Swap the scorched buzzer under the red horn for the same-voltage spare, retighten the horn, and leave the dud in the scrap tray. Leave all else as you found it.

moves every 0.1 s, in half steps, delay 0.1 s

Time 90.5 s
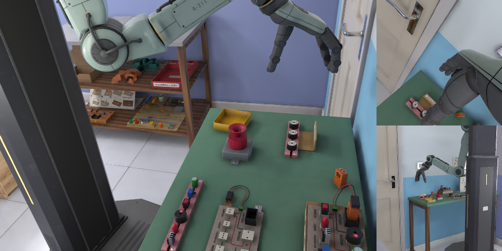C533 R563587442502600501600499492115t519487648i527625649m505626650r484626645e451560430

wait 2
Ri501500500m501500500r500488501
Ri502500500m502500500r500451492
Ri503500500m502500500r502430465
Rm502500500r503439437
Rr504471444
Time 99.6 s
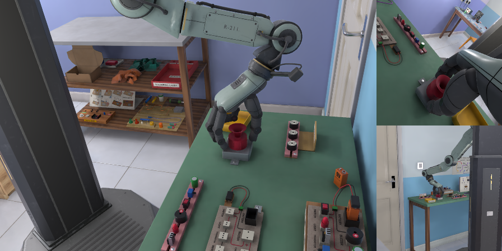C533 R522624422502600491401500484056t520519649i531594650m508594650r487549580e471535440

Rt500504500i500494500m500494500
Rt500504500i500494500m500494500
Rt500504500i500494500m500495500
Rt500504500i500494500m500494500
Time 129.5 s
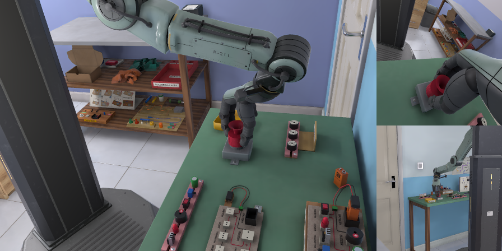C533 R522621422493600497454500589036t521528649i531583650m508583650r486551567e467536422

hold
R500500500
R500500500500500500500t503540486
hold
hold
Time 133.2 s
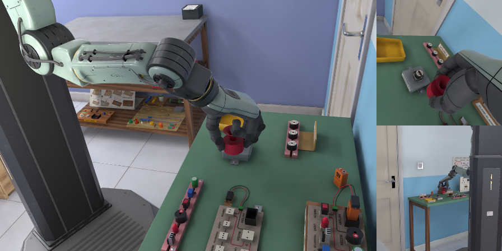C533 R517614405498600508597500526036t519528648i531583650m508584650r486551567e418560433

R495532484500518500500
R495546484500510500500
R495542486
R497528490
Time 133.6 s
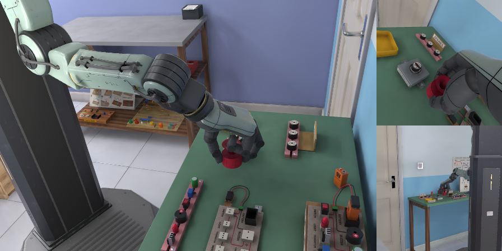C533 R516622401499600509599500514036t519528648i531583650m508584650r486551567e415560434

R498514496
R500504500
hold
R500500500
hold
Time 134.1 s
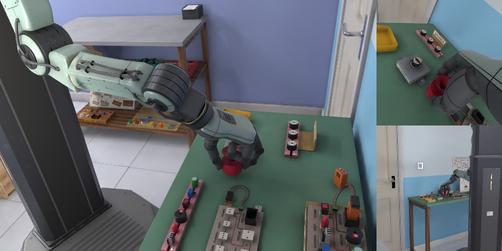C533 R515625400499600509599500514036t519528648i531583650m508584650r486551567e416560434

R500506500
R500514500
R500518500
R500518500
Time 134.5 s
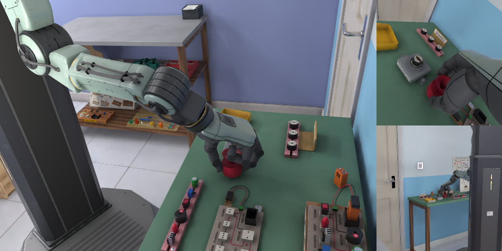C533 R515626400499600509599500514036t519528648i531583650m508584650r486551567e416560433

R500514500
R502510501
hold
hold
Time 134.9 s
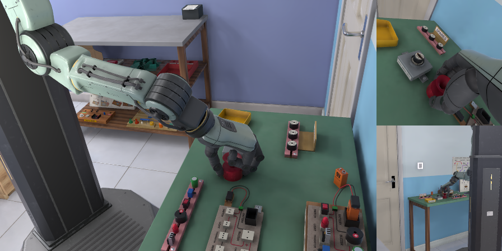C533 R516629400499600509599500514036t519528648i531583650m508584650r486551567e416560433

hold
Rt502521495i499489497m500490497
Rt499500500i500499500m500499500
Rt500499500i500501500m500501500
hold
Rt500501500i500501500m500501500
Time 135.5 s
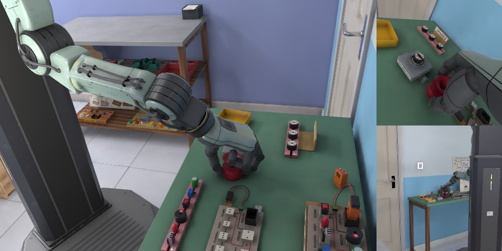C533 R516629400499600509599500514040t519525649i531584650m508585650r486551567e416560433

Rt500500499i500501500m500501500
Rt500496500i500505500m500505500r500500501
Rt500493500i499508500m500508500r500498506
Rt500495500i500506500m500506500
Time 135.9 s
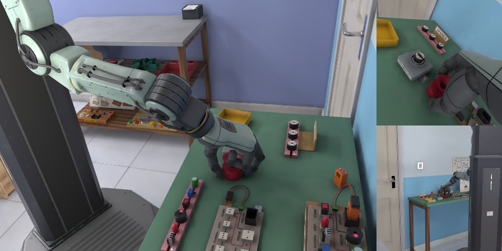C533 R516630400499600509599500514045t519523648i531588650m508588650r486551568e416560433

Rt500498500i500502500m500502500r500499506
R500492500t500501500i500499500m500499500r500499507
R500482500m500498500r500499506
R500466500
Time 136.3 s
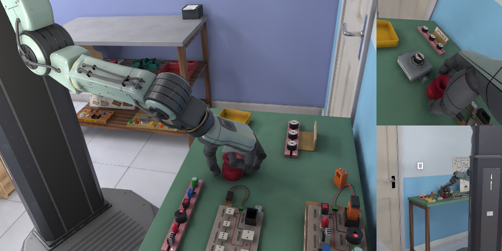C533 R516629400499600509599500514053t519520648i531592650m508592650r486549575e416560433

R500444500r500500502
R501438506500504500500
R502446514498510499500
R505464524495516496500
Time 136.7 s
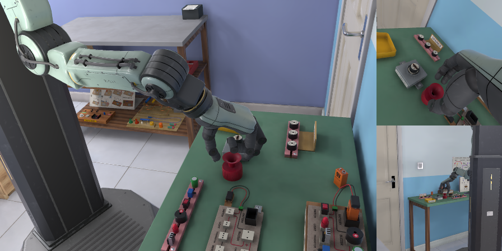C533 R516617401499600509599500512051t519521649i531591650m508591650r486548579e415560434

R508482533494524495500
R507496540494530495500
R508500543493530492500
R510502543494530491500
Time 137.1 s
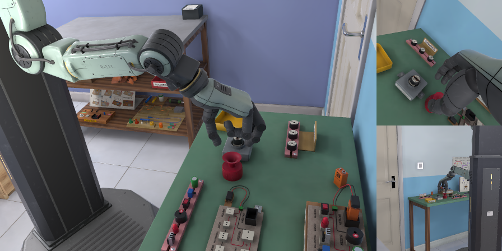C533 R518614408504600503600496492051t519521649i531591650m508591650r486548580e408561440

R510504543496528492500
R509510542496524495500
R510522537499516502500
R510530530501508506500
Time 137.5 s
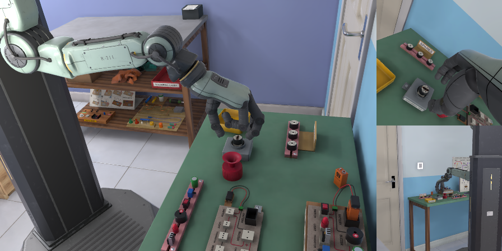C533 R520615418509600499596491474051t519521649i531591650m508591650r486548580e401561443

R509534522500504507500
R503530512501502506500
R499518504
R500508500
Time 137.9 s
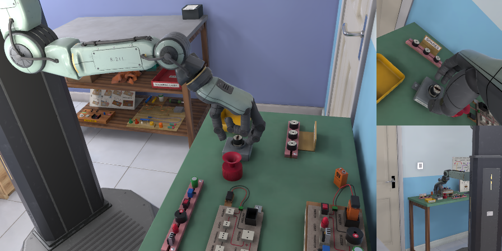C533 R521622422504600499595496470051t519521649i531591650m508591650r486548580e404561442

R500504500
hold
hold
hold
Rt500503500i500496500m500496500
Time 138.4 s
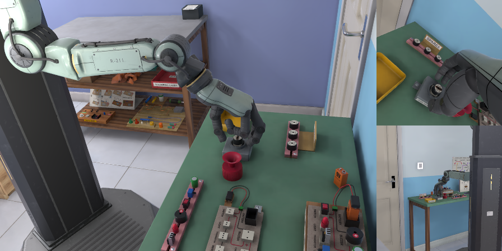C533 R521623422504600499595496471051t519521649i531591650m508591650r486548580e404561442

Rt500505500i500495500m500495500
Ri500495500m500495500
Rt500504500i500495500m500495500
Rt500504500i500495500m500495500
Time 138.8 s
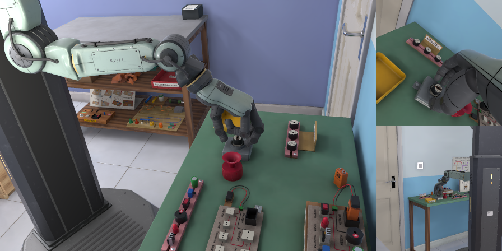C533 R521623422504600499595496471042t519525649i531586650m508586650r486548580e404561442

Rt500504500i500495500m500495500
Rt500504500i500495500m500495500
Rt500504500i500495500m500495500
Rt500504500i500495500m500495500
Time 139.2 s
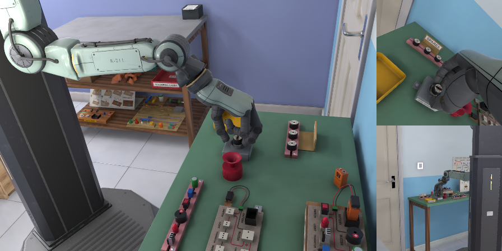C533 R521623422504600499595496471031t519529649i531580650m508580650r486548580e404561442

Rt500504500i500494500m500495500
Rt500504500i500494500m500495500
Rt500505500i500494500m500495500
Rt500505500i500500499m500500499
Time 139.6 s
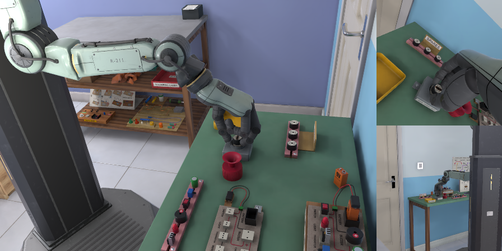C533 R521623422504600499595496471021t519534649i531574651m508574650r486548580e404561442

Rt500505500i500501499m500501499
Rt500501500i500497499m500498499
Rt501513496i499488498m500490497r500500498
Rt503527489i497481494m499483493r500500496
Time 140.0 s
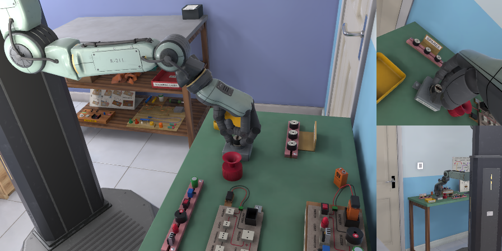C533 R521623422504600499595496471018t519537649i531574650m508575650r486548580e404561442

Rt505538483i496477491m499479490
Rr500500496
Rt505538483m499480490r500500497
Rr500500497
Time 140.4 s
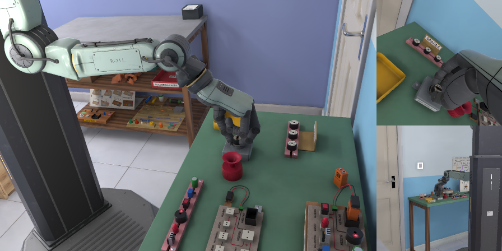C533 R521623421504600499595496471013t520539648i532571650m509572650r486549575e404561442

Rt504537483r500501497
R499498502
R499494502r500501497
R499488502
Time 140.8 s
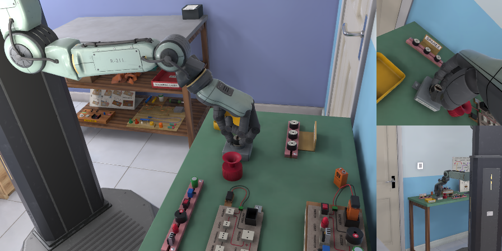C533 R521623421504600499595496470013t520540648i533571650m509572650r486550571e404561442

R499480502i494478491r500501497
R499470502
R499462502
R497468500r500501499
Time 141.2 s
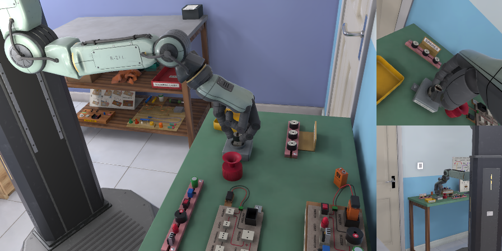C533 R521619422504600499595496470013t520540648i530572650m509572650r486551568e404561443

R503478500
R503484500
hold
hold
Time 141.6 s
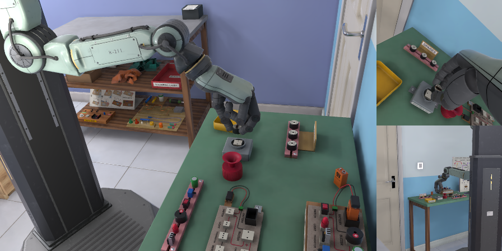C533 R521614422504600499595496471014t520540648i530572650m509572650r486551568e404561443

hold
hold
R502500504500502500500
R503498510501506498500
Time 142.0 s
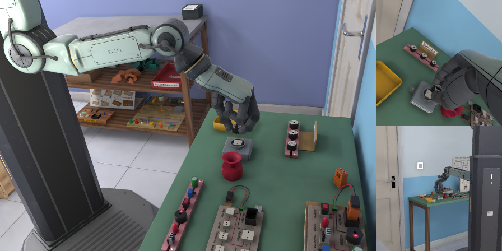C533 R521614422504600499595496470014t520540648i530572650m509572650r486551568e404561443

R501494518502512494500
R498494526503518490500
R498496536504524488500
R500496540504528488500
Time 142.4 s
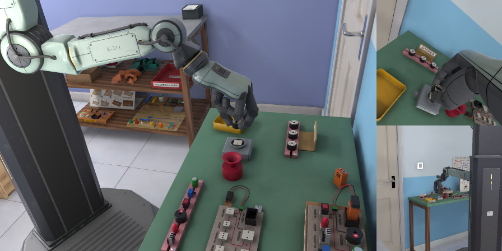C533 R521613426509600500591491460014t520540648i530572650m509572650r486551568e401561443

R502496541505528486500
R500500543508528486500
R499504544508530486500
R500504543510530487500
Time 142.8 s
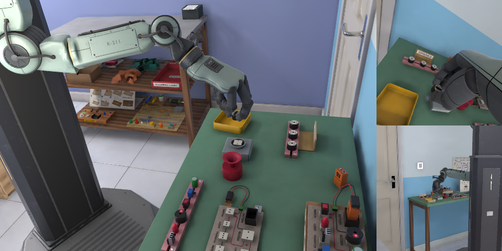C533 R522613436520598501579485441013t520540648i530572650m509572650r486551568e398561443

R500506543510528487500
R503504542510528487500
R502504541512528487500
R500504540512526487500
